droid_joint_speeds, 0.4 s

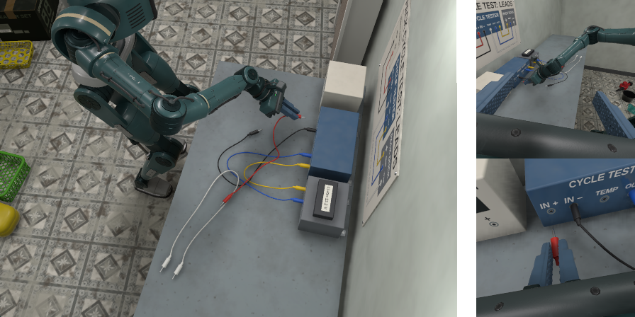R joints 81 30 -104 90 -153 57 87, 636 -131 878, 77 -1 -63, -1 -100 1, 10. L joints 29 40 20 122 -66 89 -33, 372 218 1183, 26 -94 -22, -96 -22 -20, 110. Torso joints 383. Base. Camera 659 -950 2043, -12 47 -88, 97 23 -1

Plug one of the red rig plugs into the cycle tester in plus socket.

[-0.02, -0.06, 0.01, -0.15, 0.02, -0.08, -0.05, 1.00, 0.00, 0.00, 0.00, 0.00, 0.00, 0.00, 0.00, 0.00, 0.000, 0.000, 0.000, 0.000]
